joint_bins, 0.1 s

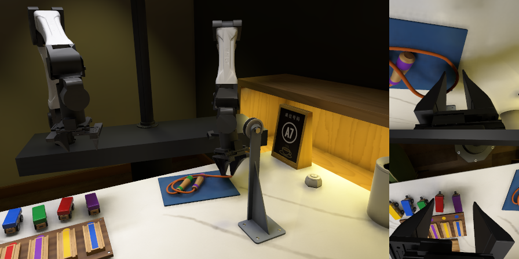R joints 17 2 117 62 90 22, 273 -215 913, -2 0 -100, 8 100 0, 75. L joints 20 12 142 12 99 31, 306 216 778, 28 7 -96, -22 98 1, 32. Camera 1109 -90 1224, -92 23 -32, 25 97 -2

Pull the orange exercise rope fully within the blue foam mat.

128 128 128 128 128 128 255 128 130 128 127 128 128 107
